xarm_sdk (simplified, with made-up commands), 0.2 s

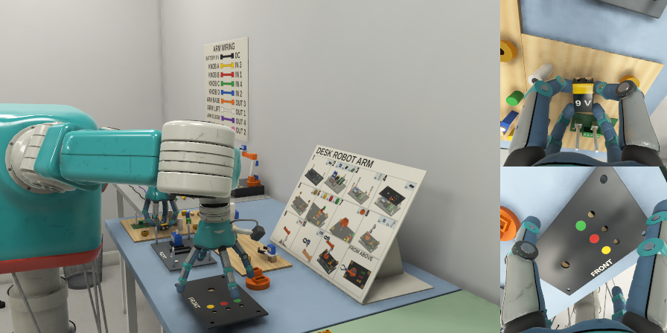R 319 -301 57, 1 0 -100, -100 1 -1, 126, tips 0 -73 123, 95 0 110, 0 72 124, -96 0 109. L 346 215 23, 0 1 -100, -55 -84 -1, 33, tips 0 22 122, 24 0 122, 0 -24 122, -24 0 122. Base. Camera 5 -1112 450, 42 89 -19, 90 -43 -1
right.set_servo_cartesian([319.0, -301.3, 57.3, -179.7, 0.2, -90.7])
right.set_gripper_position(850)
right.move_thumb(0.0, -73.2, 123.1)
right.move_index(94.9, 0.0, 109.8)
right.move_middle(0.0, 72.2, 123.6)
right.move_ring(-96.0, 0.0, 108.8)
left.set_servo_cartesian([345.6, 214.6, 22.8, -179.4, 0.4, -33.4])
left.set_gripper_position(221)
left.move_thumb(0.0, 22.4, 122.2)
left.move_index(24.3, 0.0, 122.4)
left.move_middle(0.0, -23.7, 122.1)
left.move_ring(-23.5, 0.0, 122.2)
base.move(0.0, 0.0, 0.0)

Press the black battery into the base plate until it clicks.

right.set_servo_cartesian([318.9, -301.4, 57.3, -179.7, 0.2, -90.7])
right.move_thumb(0.0, -73.1, 123.2)
right.move_index(96.6, 0.0, 108.1)
right.move_middle(0.0, 72.5, 123.5)
right.move_ring(-95.7, 0.0, 109.3)
left.set_servo_cartesian([345.6, 203.1, 39.7, -179.2, -0.1, -27.0])
left.set_gripper_position(120)
left.move_thumb(0.0, -1.0, 109.1)
left.move_index(-7.6, 0.0, 103.0)
left.move_middle(0.0, 7.7, 103.0)
left.move_ring(8.3, 0.0, 103.0)
